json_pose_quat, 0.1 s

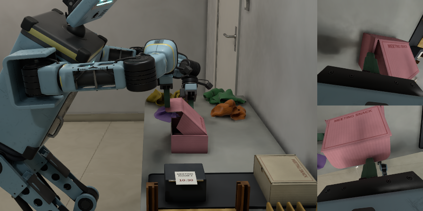R 467 3 171, 5 0 -100, 6 -100 1, 0. L 558 148 79, 5 -53 -85, 4 -84 53, 0. Base. Camera 552 -1576 662, -7 95 -30, 100 7 0
{"right": {"position": [0.467, 0.003, 0.171], "rotation": [0.002, 0.999, 0.030, 0.024], "gripper": 0.000}, "left": {"position": [0.558, 0.148, 0.079], "rotation": [0.278, 0.960, 0.026, 0.017], "gripper": 0.000}, "base": [0.000, 0.000, 0.000]}

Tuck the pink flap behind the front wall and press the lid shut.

{"right": {"position": [0.470, 0.003, 0.144], "rotation": [0.002, 0.999, 0.030, 0.023]}, "left": {"position": [0.557, 0.148, 0.069], "rotation": [0.272, 0.962, 0.026, 0.014]}}
